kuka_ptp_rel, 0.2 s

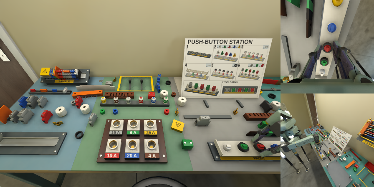R joints 97 102 -78 110 -74 97 72, 570 -292 57, 0 1 -100, -84 -54 0, 35. Torso joints 570. Base. Camera 233 31 484, 67 27 -69, 38 -93 0

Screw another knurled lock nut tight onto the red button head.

PTP_REL {A1 -0.33, A2 -0.98, A3 0.61, A4 -0.12, A5 -0.72, A6 1.04, A7 -24.22}
